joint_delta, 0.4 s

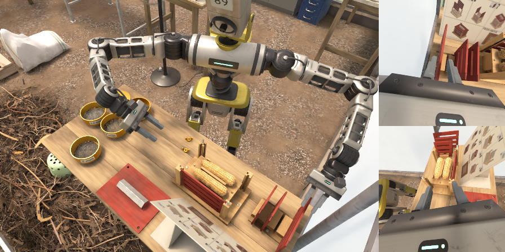R joints 92 72 -90 107 -43 59 -61, 425 -177 290, 8 82 -57, 100 -10 0, 48. L joints 61 83 -71 100 -85 36 -15, 511 391 176, 64 -30 -71, -43 -90 0, 26. Torso joints 441. Base. Camera 916 61 1012, -60 -14 -79, -25 97 1

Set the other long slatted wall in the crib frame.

L486427490438463479512500 B500500500
